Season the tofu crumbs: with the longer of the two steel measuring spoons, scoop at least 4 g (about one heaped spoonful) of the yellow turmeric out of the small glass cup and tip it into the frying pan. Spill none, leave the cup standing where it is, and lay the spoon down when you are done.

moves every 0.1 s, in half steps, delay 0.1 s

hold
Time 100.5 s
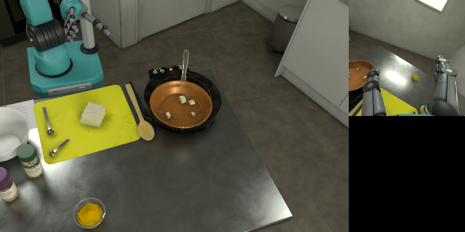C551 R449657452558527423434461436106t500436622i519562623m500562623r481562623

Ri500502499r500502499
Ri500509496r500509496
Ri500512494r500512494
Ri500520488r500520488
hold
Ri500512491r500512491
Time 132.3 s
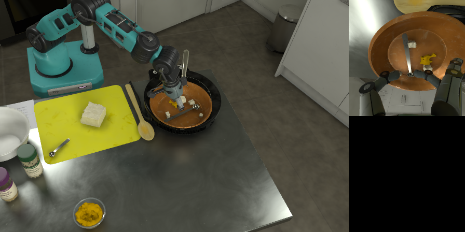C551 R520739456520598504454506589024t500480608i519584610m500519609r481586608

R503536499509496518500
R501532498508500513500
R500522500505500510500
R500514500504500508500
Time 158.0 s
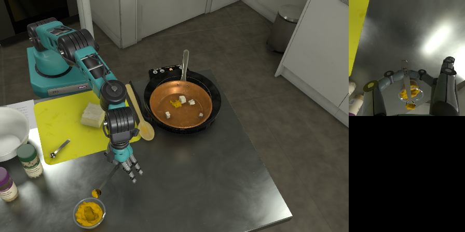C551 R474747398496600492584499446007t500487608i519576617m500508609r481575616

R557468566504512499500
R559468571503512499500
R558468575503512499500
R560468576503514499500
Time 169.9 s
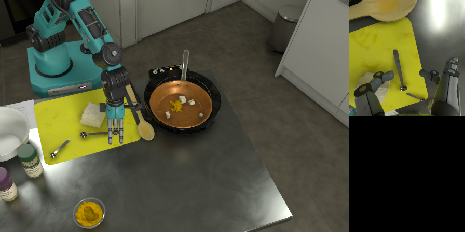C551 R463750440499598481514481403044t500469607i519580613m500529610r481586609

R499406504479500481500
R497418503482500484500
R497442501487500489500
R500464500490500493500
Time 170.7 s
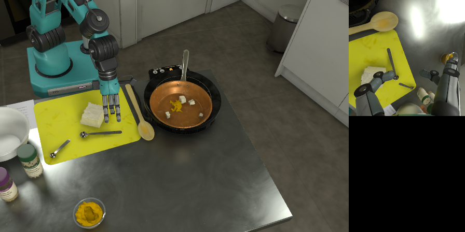C551 R463731440512593465510464407044t500469607i519580614m500529610r481586609

hold
hold
hold
hold
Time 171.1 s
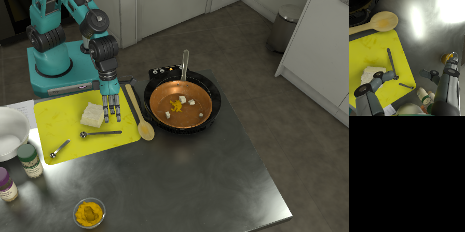C551 R463731440511593466510464407044t500469607i519580614m500529610r481586609

hold
hold
hold
hold
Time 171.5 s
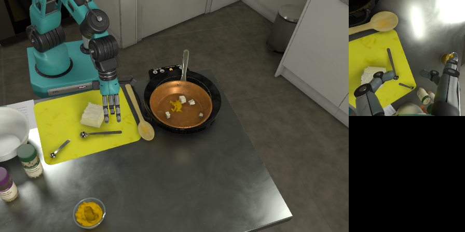C551 R463731440511593466510464407044t500469607i519580614m500529610r481586609

done
